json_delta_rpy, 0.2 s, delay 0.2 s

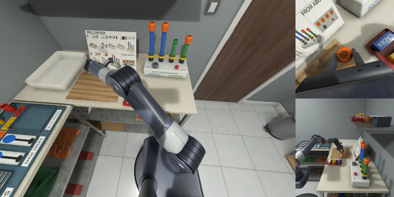R 610 393 86, 52 -37 -77, -58 -82 0, 46. Base. Head 0 56. Camera 12 156 643, 56 0 -83, 0 -100 0

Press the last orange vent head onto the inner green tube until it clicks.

{"arm": {"position": {"x": 12.3, "y": -39.0, "z": 21.8}, "rotation": {"roll": 0.1, "pitch": 0.0, "yaw": 3.3}, "grip": 0.33}}
